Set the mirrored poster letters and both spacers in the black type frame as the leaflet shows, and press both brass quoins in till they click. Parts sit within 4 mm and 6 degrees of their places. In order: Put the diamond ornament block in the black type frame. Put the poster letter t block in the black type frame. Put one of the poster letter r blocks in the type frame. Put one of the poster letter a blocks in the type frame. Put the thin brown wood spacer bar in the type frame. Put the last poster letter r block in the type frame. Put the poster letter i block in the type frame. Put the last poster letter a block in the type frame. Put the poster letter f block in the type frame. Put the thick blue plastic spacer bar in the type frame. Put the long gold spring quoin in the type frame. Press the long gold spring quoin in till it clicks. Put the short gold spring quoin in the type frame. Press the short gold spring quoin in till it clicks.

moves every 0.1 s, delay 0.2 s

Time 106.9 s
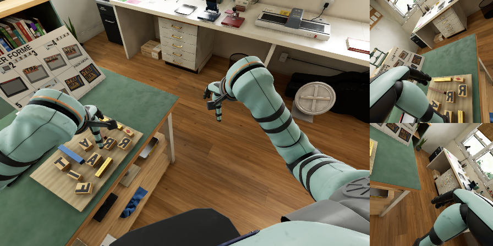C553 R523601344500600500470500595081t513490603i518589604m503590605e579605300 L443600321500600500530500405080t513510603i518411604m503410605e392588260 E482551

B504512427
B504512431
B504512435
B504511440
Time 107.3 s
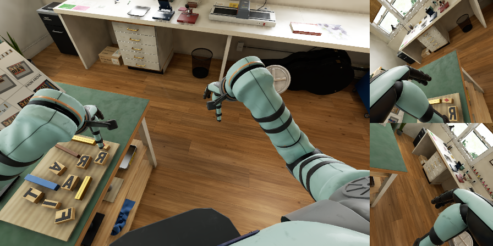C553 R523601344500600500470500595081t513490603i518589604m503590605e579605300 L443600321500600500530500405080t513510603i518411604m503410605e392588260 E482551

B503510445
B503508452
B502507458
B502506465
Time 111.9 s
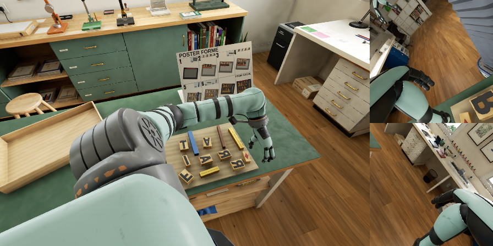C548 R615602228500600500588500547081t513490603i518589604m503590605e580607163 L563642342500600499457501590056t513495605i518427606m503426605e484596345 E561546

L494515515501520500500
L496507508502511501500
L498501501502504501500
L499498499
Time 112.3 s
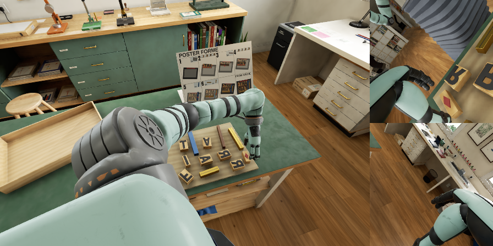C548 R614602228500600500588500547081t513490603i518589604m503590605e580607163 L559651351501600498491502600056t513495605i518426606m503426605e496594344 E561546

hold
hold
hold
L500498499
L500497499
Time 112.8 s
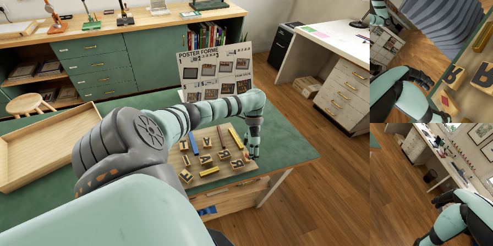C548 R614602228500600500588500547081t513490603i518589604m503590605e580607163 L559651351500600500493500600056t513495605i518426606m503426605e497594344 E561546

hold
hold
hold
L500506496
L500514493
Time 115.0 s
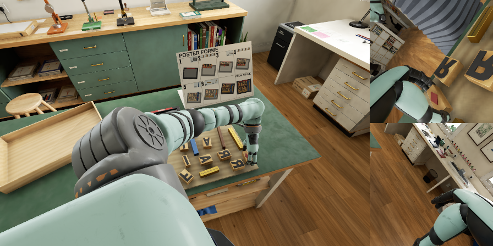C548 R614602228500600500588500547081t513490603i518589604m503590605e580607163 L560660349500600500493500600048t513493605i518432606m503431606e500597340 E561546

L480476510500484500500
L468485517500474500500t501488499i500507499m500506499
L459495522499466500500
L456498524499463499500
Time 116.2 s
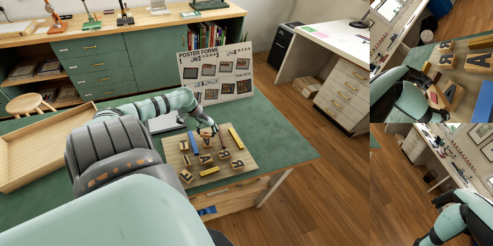C548 R615602228500600500588500547081t513490603i518589604m503590605e580607163 L516651375500600500402500518045t513490605i518432605m503432605e441593339 E561546

L457499523501463500500e473494480
L457499523501463500500e479497481
L457499523500463500500e483499483
L457500524500463501500e488503484
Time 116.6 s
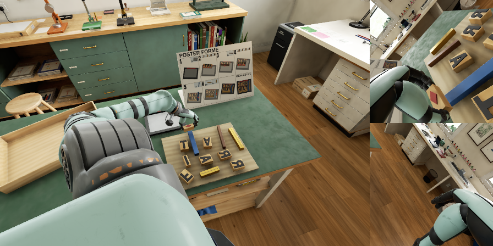C548 R615603229500600500588500547081t513490603i518589604m503590605e581607163 L498651387501600499408500462045t513490605i518432605m503432605e427589331 E561546

L458500524501463501500e493508484
L458499524501462501500e498512485
L457499524500462501500e503516488
L457500524500462501500
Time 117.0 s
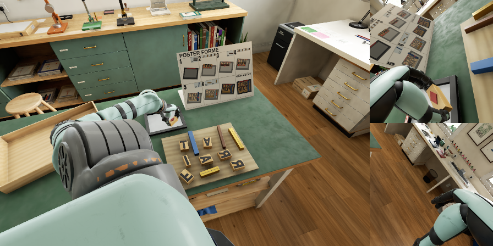C548 R615603229500600500588500547081t513490603i518589604m503590605e581607163 L479651398501600500443500418045t513490605i518432605m503432605e421590324 E561546

L458500523501463501500
L459500522501464502500
L463501520500467502500
L475506514500477501500
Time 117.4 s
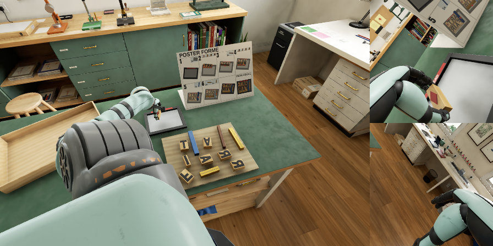C548 R615602229500600500588500547081t513490603i518589604m503590605e581607163 L460651409502600500496500400045t513490605i518432605m503432605e423595321 E561546

L488510506500488501500
L496507501500495501500
hold
hold
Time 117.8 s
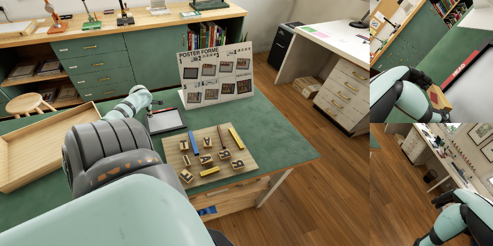C548 R615602228500600500588500547081t513490603i518589604m503590605e581607163 L450654415501600500525500403045t513490605i518432605m503432605e429599323 E561546

hold
L499503501498501505500
L499508502497502508500
L500511501498502505500
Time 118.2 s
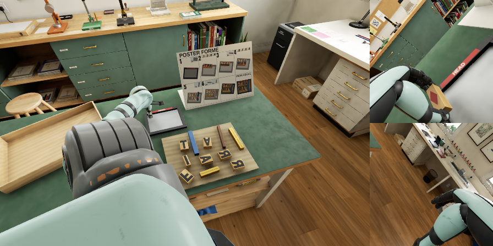C548 R615602228500600500588500547081t513490603i518589604m503590605e581607163 L450654415501600500526500403045t513490605i518432605m503432605e429600323 E561546

L499511500499501502500
L498508499t499488499
L496504500
L497501500
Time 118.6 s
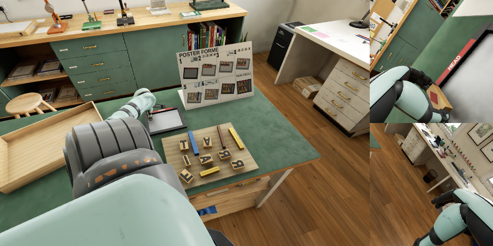C548 R615602228500600500588500547081t513490603i518589604m503590605e581607163 L449659415493600497524499403045t513490605i518432605m503432605e432600325 E561546

L498500500
hold
hold
hold
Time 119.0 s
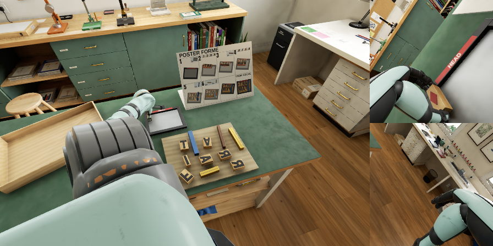C547 R615602229500600500588500547081t513490603i518589604m503590605e580607164 L448661416493600497524499403045t512491605i518433605m503433605e433600326 E561546

L499500499t500494500i500503500m500502500
Lt500499500i500499500m500499500
L499501499t500501500
Lt500501500i500498500m500498500
Lt500502500i500497500m500498500
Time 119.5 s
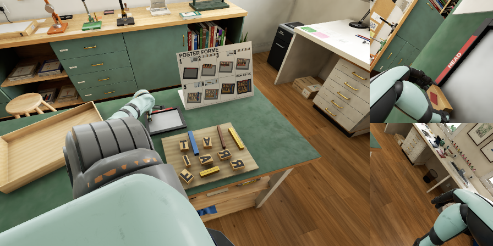C547 R615602229500600500588500547081t513490603i518589604m503590605e580607164 L448661416493600497524499403047t512492605i518433605m503432605e433600326 E561546

L499500499t500502500i500496500m500497500
L499497500t500503500i500494500m500497500
L500493500t500502500
L500487499t500501500m500498500
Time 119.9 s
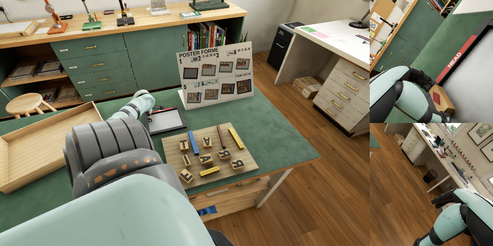C547 R615602229500600500588500547081t513490603i518589604m503590605e580607164 L448661416493600497524499403052t512494605i518431604m503429605e433600326 E561546

L500483498t500499500i500499501
L500488498
hold
hold
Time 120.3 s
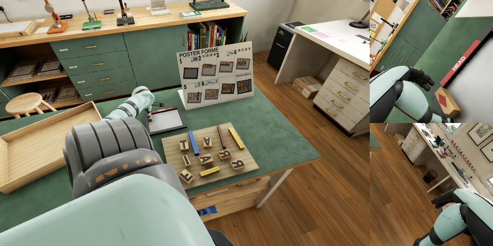C548 R615602228500600500588500547081t513490603i518589604m503590605e581607163 L448656416493600497524499403056t512495605i518426605m503427605e431599325 E561546

L500498500
L501496499t501500500m500499500
L503489496
L508482490
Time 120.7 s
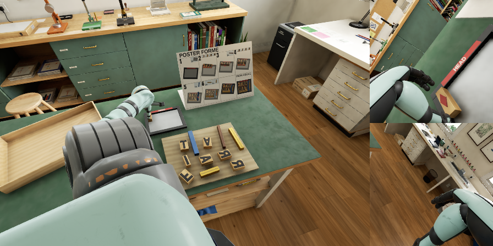C548 R615602228500600500588500547081t513490603i518589604m503590605e581607163 L448656416493600497524499403056t512495605i518426606m503427605e431599326 E561546

L520485478500501499500
L531493466501502498500
L536497460501502498500e497513477
L538499459500502498500
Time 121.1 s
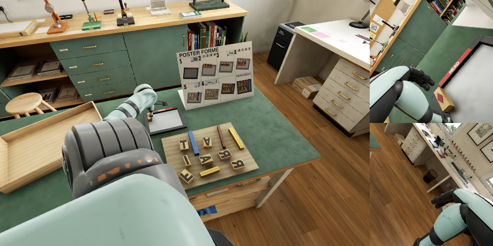C548 R615602228500600500588500547081t513490603i518589604m503590605e581607163 L455651409493600498523499403056t513495605i518426606m503426605e429600322 E561546

L538500459500503498500
L538500459500503498500
L539499459499502498500
L539499459499502498500e512516482
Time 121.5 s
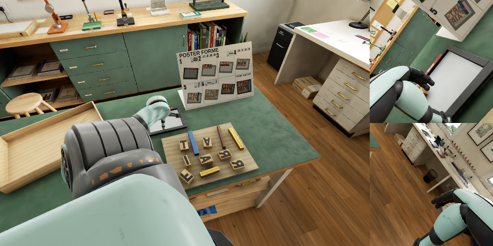C548 R615603229500600500588500547081t513490603i518589604m503590605e580607164 L471651392496600500519500402056t513495605i518426606m503426605e429607312 E561546

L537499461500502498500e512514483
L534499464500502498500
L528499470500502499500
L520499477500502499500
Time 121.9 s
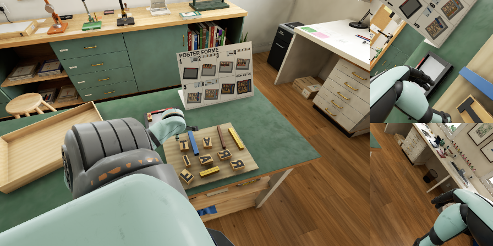C548 R615603229500600500588500547081t513490603i518589604m503590605e580607164 L488651375499600500516500401056t513495605i518426606m503426605e434614304 E561546

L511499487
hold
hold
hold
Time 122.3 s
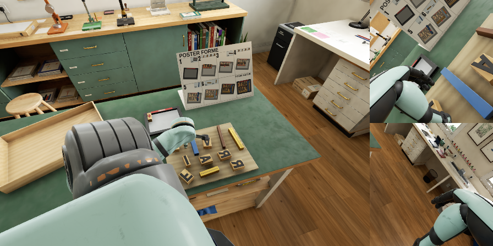C547 R615603229500600500588500547081t513490603i518589604m503590605e580607164 L495651367500600501514501401056t513495605i518426606m503426605e439618299 E561546

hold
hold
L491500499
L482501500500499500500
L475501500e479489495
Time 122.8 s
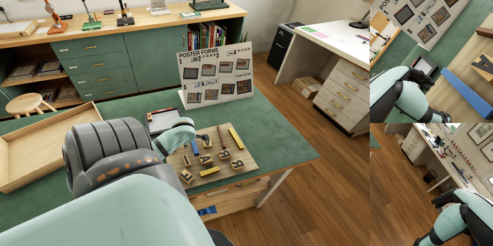C548 R615603229500600500588500547081t513490603i518589604m503590605e580607164 L495651367500600500514500401056t513495605i518426606m503426605e439618299 E561546

L471502500e475486494
L473506500e478487493
L478511499e484490494
L488513499e492494496
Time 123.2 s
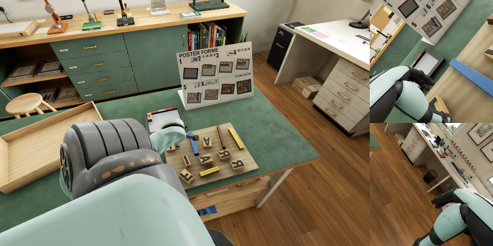C547 R615603229500600500588500547081t513490603i518589604m503590605e580607164 L485652367500600500515500401056t513495605i518426606m503426605e430613296 E561546

L496514500
L500511500
L501507499
hold
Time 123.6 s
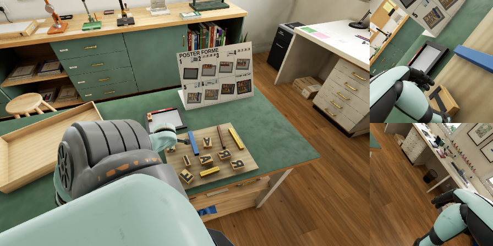C547 R615603229500600500588500547081t513490603i518589604m503590605e580607164 L479659367500600500515500401056t513495605i518426606m503426605e426611295 E561546

hold
hold
L500499500t500496500i499504500m500505500
L500500500
Li500504500m500505500
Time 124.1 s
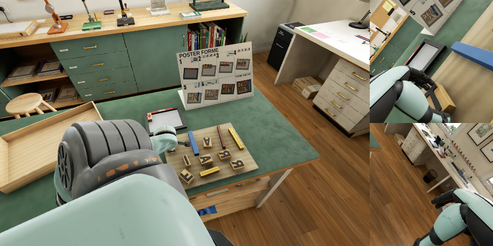C547 R615603229500600500588500547081t513490603i518589604m503590605e580607164 L479661367500600500515500401056t513495605i518426606m503426605e427611294 E561546

Lt500496500i500504500m500505500
Li500505500m500505500
L499497499t500501500i500505500m500499500
L499490499t500498500i500501500m500501500
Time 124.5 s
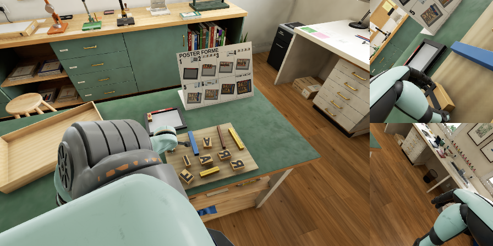C547 R615603229500600500588500547081t513490603i518589604m503590605e580607164 L479661367500600500515500401047t513492605i518431606m503432605e427611294 E561546

L499483501t500492499i500502499m500502499
L496477508500499500500t500487499i500505499m500504499
L492476518t500489499
L485485533500498500500t500488499i500508499m500506499e497492524
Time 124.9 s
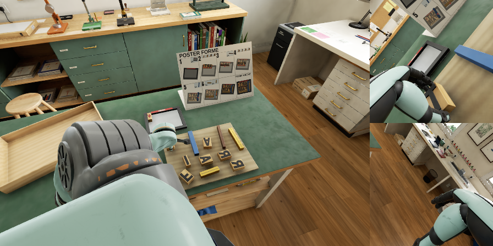C547 R615603229500600500588500547081t513490603i518589604m503590605e580607164 L479656368500600500515500401046t513491605i518432605m503432605e426611294 E561546

L479494545500497500500e498489531
L477498550500497500500e501489532
L477498551500497500500e503489532
L477498550501497500500e506489532
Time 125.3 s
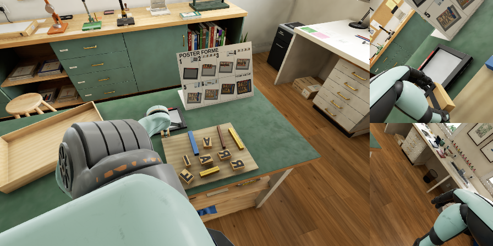C547 R615603229500600500588500547081t513490603i518589604m503590605e580607164 L472651384500600499518499402045t513491605i518433605m503433605e425607304 E561546

L477498550501497501500e508488532
L478498548501497501500
L480499543501497500500
L486504528501498500500
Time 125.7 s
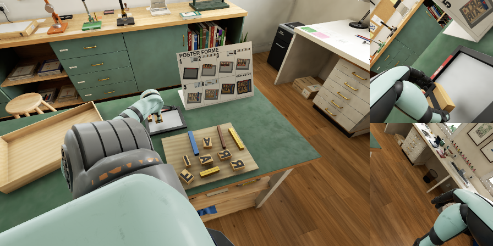C548 R615603229500600500588500547081t513490603i518589604m503590605e581607163 L462651406500600499523499403045t513491605i518433605m503433605e428602318 E561546

L493508513
L497505504
hold
hold
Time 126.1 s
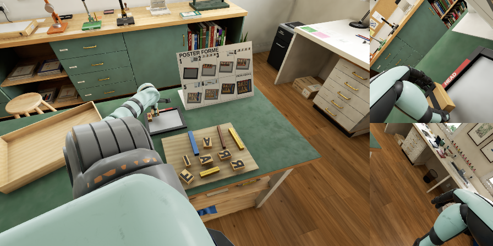C548 R615602228500600500588500547081t513490603i518589604m503590605e580607163 L457654417500600499525499403045t513491605i518433605m503433605e433599327 E561546

L500498498501500500500
hold
hold
L501503500498499506500
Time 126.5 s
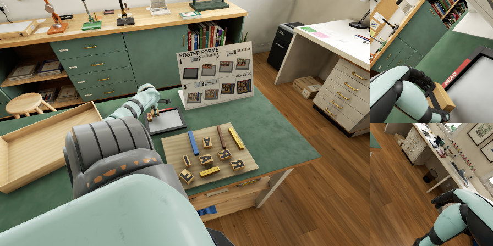C548 R615603229500600500588500547081t513490603i518589604m503590605e581607163 L457654417500600500525500403045t513491605i518433605m503433605e433600327 E561546

L502508500497499511500
L501510500498500508500
L500511499t502488499
L497508499500500501500
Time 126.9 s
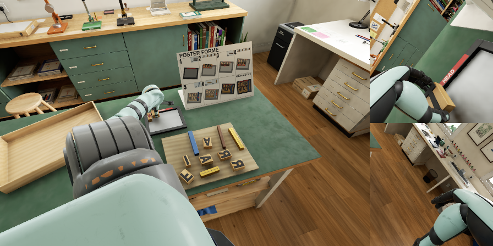C548 R615602228500600500588500547081t513490603i518589604m503590605e581607163 L457657418490600497526500403045t513491605i518433605m503433605e436600329 E561546

L495503499
L496500500
L497499500
hold
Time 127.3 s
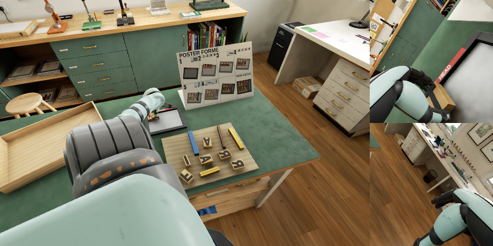C548 R615602228500600500588500547081t513490603i518589604m503590605e581607163 L456661418489599497526500403045t514491605i518433605m503433605e438601330 E561546

hold
Lt499488499i499506500
hold
L499499499t500491500i500505500m500503500
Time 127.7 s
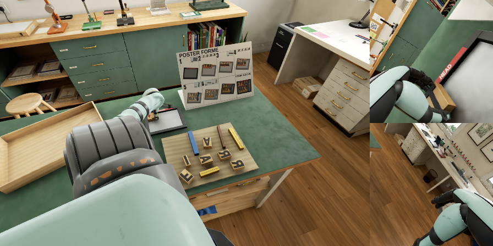C548 R615603229500600500588500547081t513490603i518589604m503590605e580607163 L455661418489599497526500403045t514491605i518434605m503433605e438601330 E561546

Lt501497500i500502500m500501500
L499500499t501500500i500499500m500499500
Lt501501500i500498500m500499500
Lt500501500i500497500m500498500
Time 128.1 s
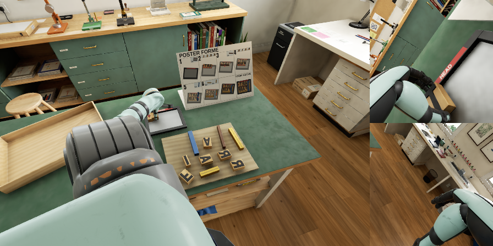C548 R615603229500600500588500547081t513490603i518589604m503590605e580607164 L455661418489599497526500403047t513493605i518433605m503433605e438601330 E561546

Lt500502500i500497500m500497500
Lt500503500i500495500m500496500
L500497499i500495500
L500493499t500501500i500494500
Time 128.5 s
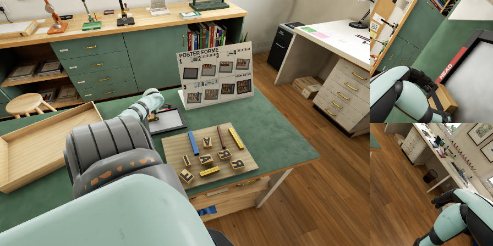C547 R615603229500600500588500547081t513490603i518589604m503590605e580607164 L455661418489599497526500403051t514495605i518432605m503430605e438601330 E561546

L499486499m500498500
L500483499t499499500i500499500
L500488499
hold
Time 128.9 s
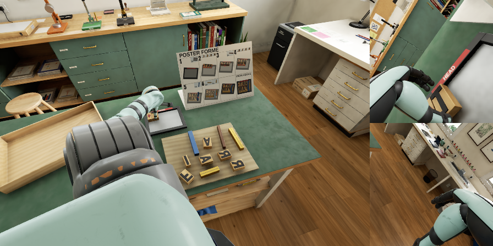C548 R615602228500600500588500547081t513490603i518589604m503590605e581607163 L455658418489599497526500403057t514496605i518426605m503427605e437600329 E561546

hold
Lt500499500
L501496498t500500499m500499500
L504489495500502500500t500500499
L510483491500505499500t500501500
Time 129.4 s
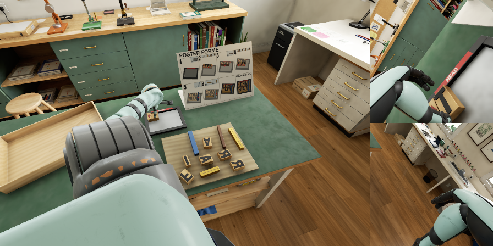C548 R615602228500600500588500547081t513490603i518589604m503590605e580607163 L455656418489599497526500403056t513495605i518426605m503427605e436600329 E561546

L524485479500511499500
L537492468500517499500e486501485
L543497464500521498500
L544499463500522498500
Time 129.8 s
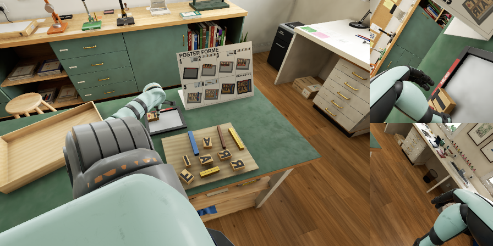C548 R615602228500600500588500547081t513490603i518589604m503590605e581607163 L463651412489599498514500401057t513496604i518426605m503426605e433600326 E561546

L544499462500521498500
L544499462499521498500
L545499463499522498500
L545499463499522498500
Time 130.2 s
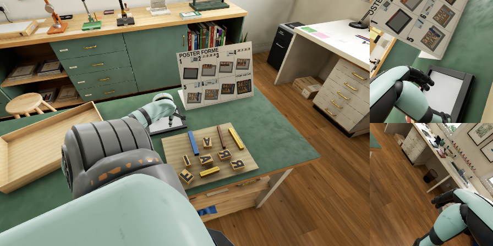C548 R615603229500600500588500547081t513490603i518589604m503590605e580607164 L483651396491600502482501402057t513496604i518426605m503426605e429601321 E561546

L545499463498522498500
L545499463498522498500
L544498463498522498500
L544498463498522498500
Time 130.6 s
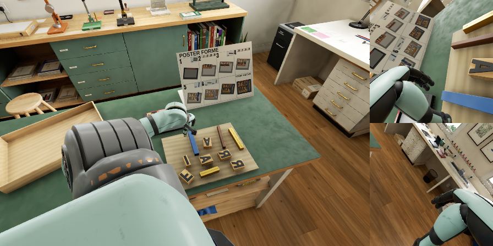C548 R615603229500600500588500547081t513490603i518589604m503590605e580607164 L502651380494600503451500413057t513496604i518426605m503426605e429602320 E561546

L545498463498521498500
L545499463498521498500
L545499463498522498500
L544498463498522498500
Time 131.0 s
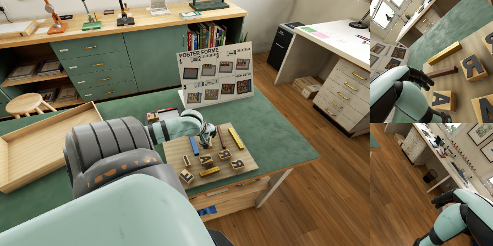C548 R615603229500600500588500547081t513490603i518589604m503590605e580607164 L522651363497600503426499433057t513496604i518426605m503426605e435604323 E561546

L542498465498521499500
L539498468499519499500
L533499473499516499500
L524498480499512499500
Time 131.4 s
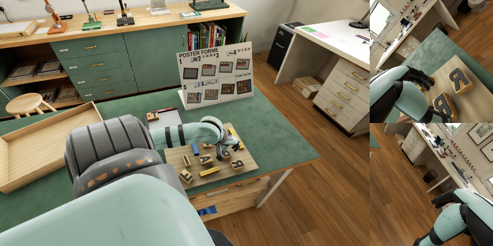C548 R615603229500600500588500547081t513490603i518589604m503590605e580607164 L541651348499600501408499460057t513496604i518426605m503426605e445607328 E561546

L512498488499507499500
L503499496
hold
hold
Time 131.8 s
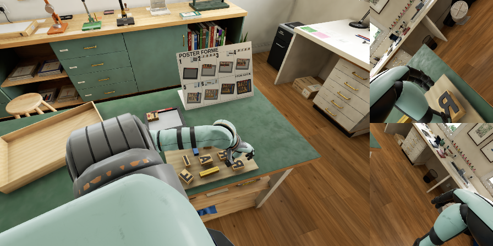C548 R615603229500600500588500547081t513490603i518589604m503590605e580607163 L549651340500600500403500474057t513496604i518426605m503426605e453608331 E561546

L499505500
L499513500
L499516500500499500500
L498516500
